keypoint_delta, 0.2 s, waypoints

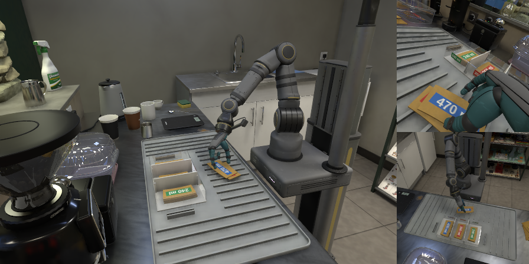R 70 470 779, 22 91 -34, -85 1 -53, 31, tips 13 9 105, 13 70 105, 6 37 63. Base. Camera 509, -1 40 92, 100 3 0

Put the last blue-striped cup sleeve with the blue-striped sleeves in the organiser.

R500505501505500500497500496t500500500i500500500m500500500 B500500500
